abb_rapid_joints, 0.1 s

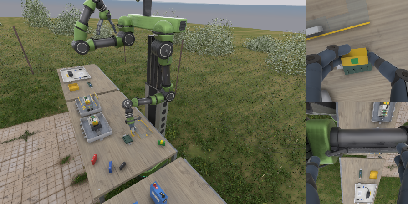R joints 5 79 132 3 109 -3, 241 -240 1632, 0 0 -100, 100 0 0, 126, tips 0 -75 146, 12 74 147, -12 74 147. L joints -19 -18 111 -39 -93 -102, 330 209 961, -13 4 -99, 44 90 -2, 32, tips 0 25 144, 12 -19 145, -12 -30 147. Torso joints 836. Base. Camera 814 943 1800, -58 -62 -54, -75 66 4
T_ROB_R: MoveAbsJ [4.8,79.0,132.5,3.3,108.6,-2.6], vmax, fine, tool0;
T_ROB_R: g_MoveTo 126.1;
T_ROB_R: Set_thumb [0.0,-74.8,145.6];
T_ROB_R: Set_index [11.5,73.6,146.7];
T_ROB_R: Set_middle [-11.5,73.6,146.7];
T_ROB_L: MoveAbsJ [-18.9,-18.4,110.5,-39.4,-93.1,-101.8], vmax, fine, tool0;
T_ROB_L: g_MoveTo 32.1;
T_ROB_L: Set_thumb [0.0,24.9,144.5];
T_ROB_L: Set_index [11.5,-18.7,144.7];
T_ROB_L: Set_middle [-11.5,-30.1,146.8];
Set_torso [835.9];
Set_base [0.0,0.0,0.0];

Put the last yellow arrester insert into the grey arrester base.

T_ROB_R: MoveAbsJ [4.9,79.0,132.5,3.3,108.6,-2.7], vmax, fine, tool0;
T_ROB_L: MoveAbsJ [-27.7,-13.5,108.2,-38.2,-85.9,-114.1], vmax, fine, tool0;
T_ROB_L: g_MoveTo 17.2;
T_ROB_L: Set_thumb [0.0,16.7,142.3];
T_ROB_L: Set_index [11.5,-18.6,144.7];
T_ROB_L: Set_middle [-11.5,-16.2,143.8];
